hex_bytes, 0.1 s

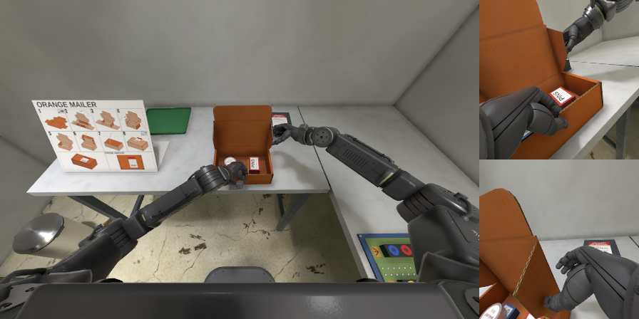R 131 457 476, -81 59 -1, -1 0 100, 48, tips 10 9 105, 18 70 105, 3 69 105, -10 70 102, -23 72 91. L 21 542 338, 43 90 3, -23 14 -96, 0, tips 14 -36 104, 17 -46 105, 4 -43 105, -10 -39 102, -23 -40 92. Base. Head 0 52. Camera 1449, 0 78 62, 100 0 0

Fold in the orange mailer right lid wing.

806804805800800800607800800800800800800800800800800800800800800800800800800800800800FFF800800800800800800800800800800800800800800800800800800800800
